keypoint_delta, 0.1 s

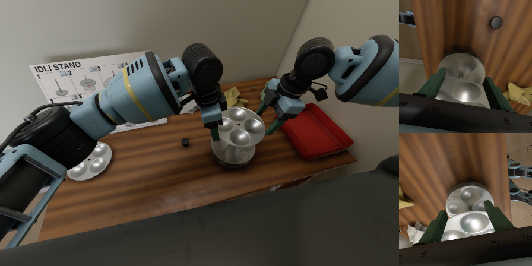R 208 381 328, -19 98 -2, 13 1 -99, 71. L 42 380 305, 18 98 3, -14 0 99, 72. Base. Camera 562, 0 80 60, 100 0 0

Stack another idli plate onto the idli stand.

R495505498494499494495498503 L505504498505498499506499508 B500500500
